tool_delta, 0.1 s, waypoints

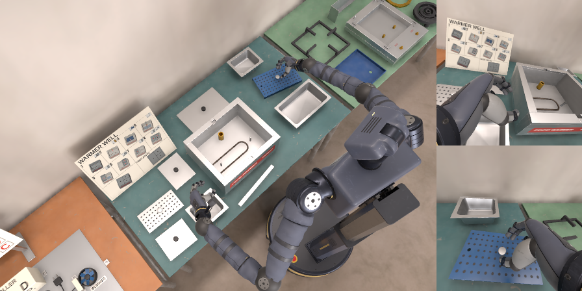R 255 1645 1112, -43 90 -9, -19 0 98, 46, tips 15 16 124, 24 77 125, 7 77 125, -10 40 66, -22 39 60. L -123 1524 434, 43 64 64, 83 0 -56, 44, tips 15 -17 124, 23 -76 125, 6 -77 125, -10 -41 66, -21 -39 60. Base. Camera 1737, -5 92 38, 100 5 0

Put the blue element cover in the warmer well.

R487501538499500501489t500508500i500492500m500492500r500500500l500500500 L500500500500500500500t499501500i500501500m500499500r500500500l499500500
